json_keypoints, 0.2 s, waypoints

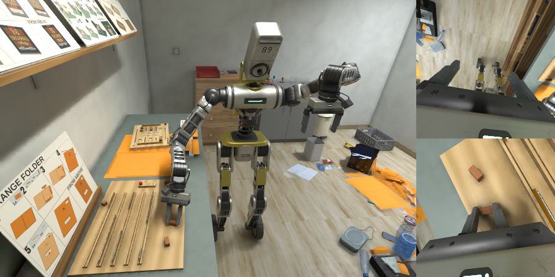R 561 -417 871, 48 -14 -87, -28 -96 0, 31. L 464 155 1226, 0 0 -100, 0 -100 0, 110. Base. Camera 1208 -337 1603, -87 7 -48, 8 100 2
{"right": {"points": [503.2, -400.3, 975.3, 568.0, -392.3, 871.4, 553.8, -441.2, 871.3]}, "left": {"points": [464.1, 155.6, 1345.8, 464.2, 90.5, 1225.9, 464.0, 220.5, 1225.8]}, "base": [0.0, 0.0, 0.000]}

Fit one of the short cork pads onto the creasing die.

{"right": {"points": [501.8, -400.4, 988.3, 562.4, -406.8, 884.4, 556.5, -426.9, 884.3]}, "left": {"points": [464.1, 155.4, 1346.1, 464.1, 90.4, 1226.1, 463.9, 220.4, 1226.0]}}
